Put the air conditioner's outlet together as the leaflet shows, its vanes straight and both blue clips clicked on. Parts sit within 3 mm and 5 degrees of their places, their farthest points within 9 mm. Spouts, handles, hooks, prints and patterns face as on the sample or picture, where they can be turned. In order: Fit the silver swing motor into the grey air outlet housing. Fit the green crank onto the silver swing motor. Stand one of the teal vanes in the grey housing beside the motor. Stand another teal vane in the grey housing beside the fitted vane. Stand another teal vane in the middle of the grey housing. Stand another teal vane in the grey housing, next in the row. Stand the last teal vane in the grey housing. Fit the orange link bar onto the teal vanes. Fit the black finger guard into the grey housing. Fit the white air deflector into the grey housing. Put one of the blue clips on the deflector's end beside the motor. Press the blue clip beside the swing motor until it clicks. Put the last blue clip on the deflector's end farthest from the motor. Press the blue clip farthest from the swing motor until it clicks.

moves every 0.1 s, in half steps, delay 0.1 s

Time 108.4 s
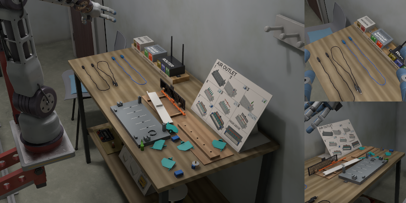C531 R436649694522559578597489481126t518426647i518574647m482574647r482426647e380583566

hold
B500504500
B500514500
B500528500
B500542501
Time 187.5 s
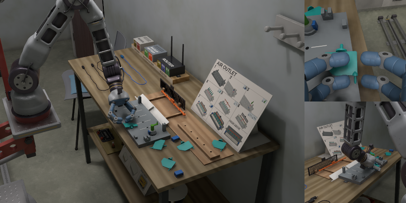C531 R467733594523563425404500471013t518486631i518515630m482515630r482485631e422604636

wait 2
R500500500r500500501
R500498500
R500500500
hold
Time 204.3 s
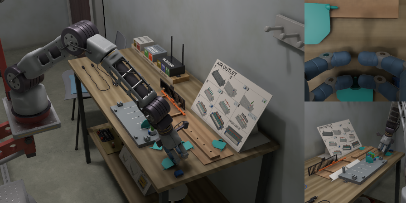C531 R522739540534594506542491410011t519486631i518513630m482513630r482487630e433628578

hold
hold
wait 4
R500494500
R498486499t500502500i500498500m500498500r500501500
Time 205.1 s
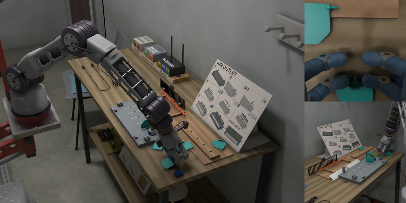C531 R522739540534594506542491410017t518483631i518517631m482517631r482483630e433628578

R492472492506500492500t500503499i500497499m500497499r500502499
R485464485512498483500t500505498i500494498m500494498r500505498
R473466473522498470500t501500500i500499500m500499500r500500501
R462476466527498462500t500499501i500501501m500501501r500500501
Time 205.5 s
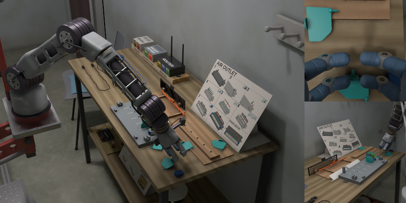C531 R520733538541591511542492410010t518487629i518513629m482513629r482486629e430625576

R456486455531498454500
R458492456531498453500
R469500465526498461500
R481506479516498474500
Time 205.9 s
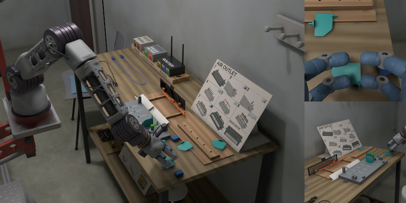C531 R512730530565570529542499409013t518485631i518515631m482515631r482485630e421625565

R492504492508500486500
R497504497
R500500500500500500500
hold
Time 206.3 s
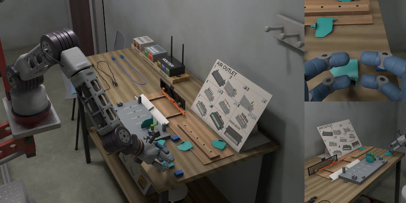C531 R511730528571563533542500409013t518485631i518515631m482515631r482485630e419628559

hold
hold
R500512500
R498524499
R498538499
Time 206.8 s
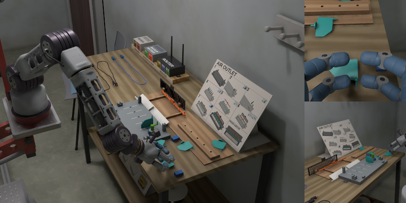C531 R511731528570563533543500409013t518485631i518515631m482515631r482485630e419628559

R498540499
R500534500
R500518500
hold
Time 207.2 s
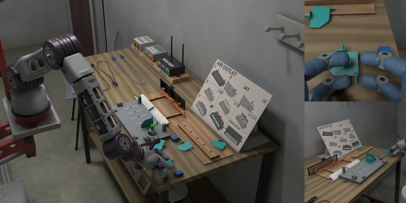C531 R511738528570563533542500409013t518485631i518515631m482515631r482485630e421633557

hold
Rt500504500i500496500m500497501r500503501
R498504499t500505500i500495500m500495501r500504501
Ri500495500
Rt500504500i500495500m500495500r500505500
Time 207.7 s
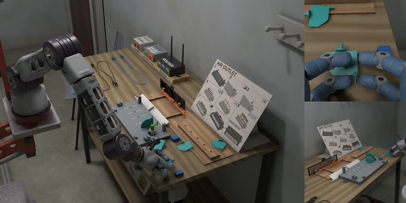C531 R510738528570563533542500409006t518489631i518511631m482512631r482487631e421633557

Rt500504500i500495500m500495500r500505500
Ri500495500m500495500r500505500
Rt500504500i500496500m500495500r500505500
Rt500500499i500498499m500499499r500501499
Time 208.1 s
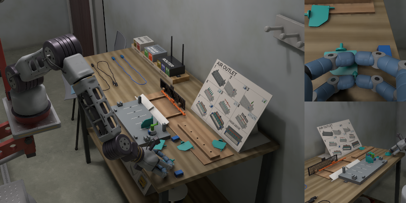C531 R510738528570563533542500409000t518493631i518507631m482507631r482492631e420633557

Rt500501498i500496497m500497498r500503498
R501504503
R499500502
R499492502
R500480500
R502470501
